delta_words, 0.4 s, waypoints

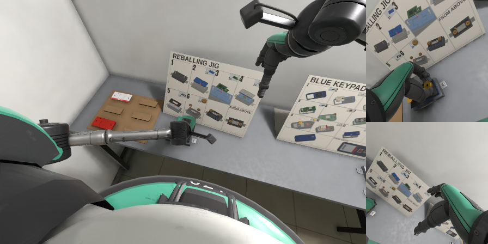R 202 274 311, 0 100 0, 25 0 97, 96, tips 15 -12 123, 21 106 124, 4 106 125, -13 107 122, -28 104 102. L 27 602 317, 0 100 1, -26 1 -96, 15, tips 15 -32 124, 24 -60 124, 6 -64 125, -10 -43 56, -22 -42 51. Base. Camera 665, 0 85 53, 100 0 0

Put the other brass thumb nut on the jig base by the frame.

R away 1 L left 2 down 1 near 2 tipaway 0 close 15t500492498i499501499m500504498r500500500l500500500
